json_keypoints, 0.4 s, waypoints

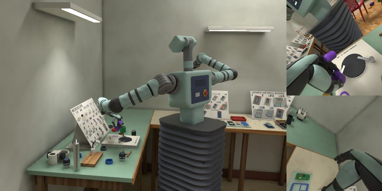R 303 -477 425, 0 0 -100, 100 6 0, 81, tips 13 -10 103, 18 89 104, 3 90 105. L 424 265 100, -7 2 -100, 63 78 -3, 18, tips 12 -25 104, 20 -56 105, 5 -56 105. Base. Camera -828 1377 631, 66 -73 -17, -74 -67 2
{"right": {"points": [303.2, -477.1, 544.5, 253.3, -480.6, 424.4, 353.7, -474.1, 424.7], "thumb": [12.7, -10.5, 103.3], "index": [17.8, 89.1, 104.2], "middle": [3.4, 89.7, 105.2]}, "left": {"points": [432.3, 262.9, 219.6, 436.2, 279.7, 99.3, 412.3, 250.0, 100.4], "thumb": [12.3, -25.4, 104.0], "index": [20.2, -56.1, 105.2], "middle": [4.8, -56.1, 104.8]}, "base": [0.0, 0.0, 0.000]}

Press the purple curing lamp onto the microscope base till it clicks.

{"right": {"points": [302.9, -477.3, 544.4, 253.1, -480.7, 424.3, 353.5, -474.2, 424.6], "thumb": [12.6, -10.3, 103.3], "index": [17.8, 89.0, 104.3], "middle": [3.4, 89.6, 105.3]}, "left": {"points": [472.0, 248.9, 187.4, 472.9, 260.3, 67.4, 458.3, 242.2, 67.8], "thumb": [15.7, -55.4, 90.0], "index": [17.6, -39.2, 99.2], "middle": [4.5, -41.1, 97.8]}, "base": [0.0, -0.1, 0.000]}
